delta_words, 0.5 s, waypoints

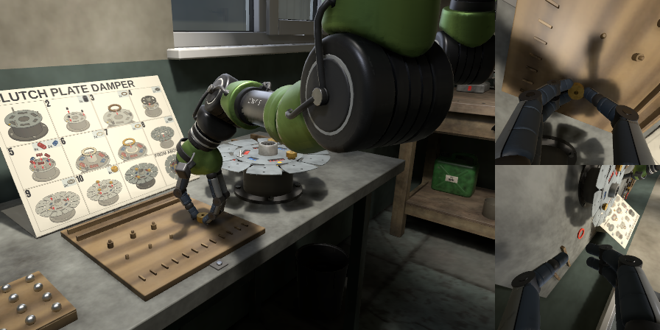R 293 189 1090, -84 52 -18, -39 -80 -46, 26, tips 0 -23 146, 12 21 147, -12 21 147. L -94 328 677, 0 100 -1, -94 0 35, 14, tips 0 16 145, 12 -15 147, -12 -16 147. Base. Camera 347, 0 32 95, 100 1 0

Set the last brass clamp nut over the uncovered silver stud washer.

R right 0t500500500i500500500m500499499 L right 20 up 84 away 48 ccw 4 close 14t500491497i500508497m500507498
